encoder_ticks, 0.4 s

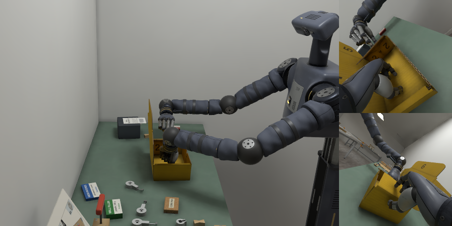R joints 49 14 -10 40 94 -95 -95, 611 -127 938, 1 65 -76, -3 76 65, 26, tips 15 19 124, 15 77 126, 6 44 74, -10 40 66, -21 39 60. L joints 59 15 -62 56 88 -67 -66, 605 31 868, 5 0 -100, 2 100 0, 20, tips 16 -22 125, 15 -71 125, 7 -44 74, -10 -40 66, -22 -39 59. Torso joints 741. Base. Camera 678 1526 1678, -4 -94 -35, -100 2 4
2603,2208,1936,2499,3120,969,971,26,15,19,124,15,77,126,6,44,74,-10,40,66,-21,39,60,2723,2221,1341,2682,3044,1285,1303,20,16,-22,125,15,-71,125,7,-44,74,-10,-40,66,-22,-39,59,741,0,0,2048

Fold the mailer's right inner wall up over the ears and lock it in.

2622,2210,1847,2534,3062,1014,1015,4,16,31,122,16,63,123,6,44,71,-10,40,63,-21,39,57,2706,2202,1346,2627,3058,1296,1252,6,15,-29,124,15,-75,126,7,-44,74,-10,-40,66,-21,-39,59,740,0,0,2047
